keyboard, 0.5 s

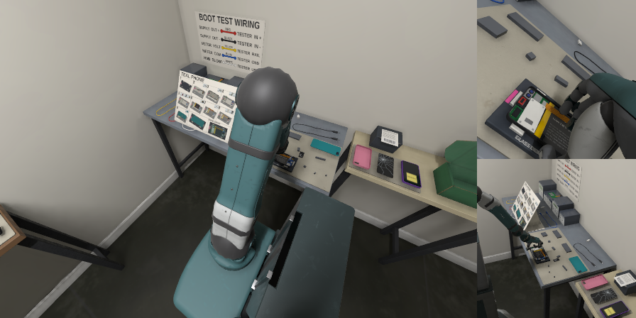R 181 640 557, -6 100 5, 54 -1 84, 30, tips 16 15 107, 16 78 108, 6 44 73. Base. Head -59 50. Camera 1540, 0 77 64, 100 0 0

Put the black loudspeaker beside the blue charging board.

> d6 r1 w18 e1 j1 x1 thumb 0 1 -1
